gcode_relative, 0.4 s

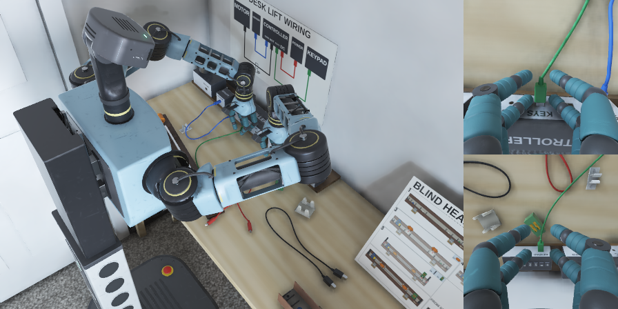R 469 -98 150, 0 0 -100, 0 100 0, 23, tips 19 -20 131, 19 20 131, -19 20 131, -19 -20 131. L 536 146 45, -4 -2 -100, -2 100 -2, 20, tips 19 19 131, 19 -18 131, -19 -18 131, -19 19 132. Base. Camera -211 -781 1142, 42 55 -72, 80 -60 0

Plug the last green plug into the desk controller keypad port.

T2 G91 G1 X-12.7 Y1.0 Z-4.7 A0.9 B0.3 C-1.4 S20.8
T2 M100 (middle) 0.0 2.9 0.1
